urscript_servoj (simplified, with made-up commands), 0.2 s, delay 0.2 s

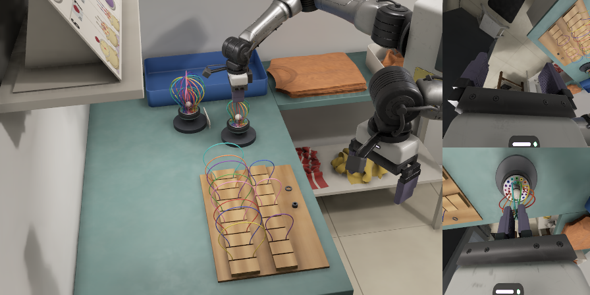R joints 98 100 -118 105 -97 71 -144, 314 -602 987, 0 0 -100, -48 -88 0, 10. L joints 117 28 -104 67 112 -99 38, 620 212 1328, 0 0 -100, 0 -100 0, 94. Torso joints 429. Base. Camera 1278 666 1976, -46 -65 -60, -80 59 -3
right: servoj([1.7114, 1.7449, -2.0535, 1.8409, -1.6908, 1.2465, -2.5177])
right: rq_move(228)
left: servoj([2.0478, 0.4934, -1.8117, 1.1718, 1.9578, -1.7279, 0.6585])
left: rq_move(0)
set_torso([0.429])
set_base([0.000, 0.000, 0.0000])

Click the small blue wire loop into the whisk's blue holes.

right: servoj([1.7133, 1.7487, -2.0430, 1.8492, -1.6912, 1.2593, -2.5134])
right: rq_move(219)
